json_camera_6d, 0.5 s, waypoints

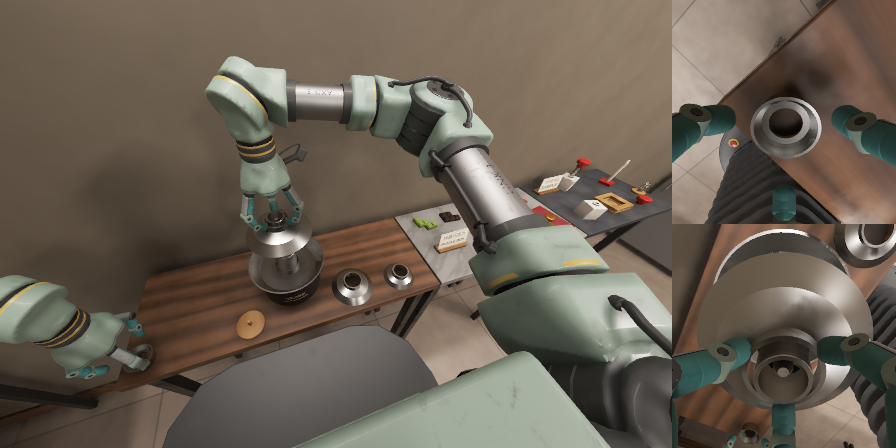R -131 -14 488, 0 69 72, 30 69 -66, 51, tips 0 -34 146, 29 16 146, -29 16 146. L -452 284 488, 0 70 72, -13 -71 69, 74, tips 0 45 147, 39 -22 146, -39 -22 147. Base. Camera 607, 0 -69 -72
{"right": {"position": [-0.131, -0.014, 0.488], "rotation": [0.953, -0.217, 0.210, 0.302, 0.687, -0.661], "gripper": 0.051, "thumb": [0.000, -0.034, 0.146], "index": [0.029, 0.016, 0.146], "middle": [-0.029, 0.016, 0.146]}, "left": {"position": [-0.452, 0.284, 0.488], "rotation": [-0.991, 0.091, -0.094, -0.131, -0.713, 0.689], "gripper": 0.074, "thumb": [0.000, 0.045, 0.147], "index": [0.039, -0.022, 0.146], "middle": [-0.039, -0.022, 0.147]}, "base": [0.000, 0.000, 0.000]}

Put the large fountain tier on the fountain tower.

{"right": {"position": [-0.131, 0.036, 0.539], "rotation": [0.954, -0.216, 0.210, 0.301, 0.688, -0.660], "gripper": 0.036, "thumb": [0.000, -0.015, 0.140], "index": [0.008, 0.002, 0.136], "middle": [-0.007, 0.003, 0.136]}, "left": {"position": [-0.452, 0.284, 0.488], "rotation": [-0.991, 0.092, -0.094, -0.131, -0.713, 0.689], "gripper": 0.074, "thumb": [0.000, 0.045, 0.147], "index": [0.039, -0.023, 0.146], "middle": [-0.039, -0.022, 0.147]}, "base": [0.000, 0.000, 0.000]}
